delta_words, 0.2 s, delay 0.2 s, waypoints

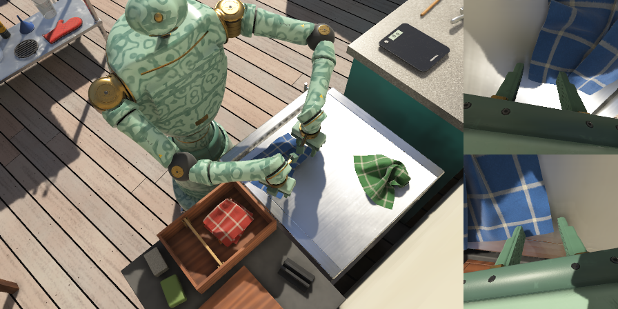R 41 1151 483, 6 99 9, 88 -1 -48, 50. L 152 1154 642, 0 100 1, -77 -1 64, 50. Base. Camera 1177, -9 87 48, 99 10 0

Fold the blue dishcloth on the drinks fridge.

R right 1 down 3 away 1 tipaway 0 open 1 L down 2 near 1 tipaway 0 B500500500
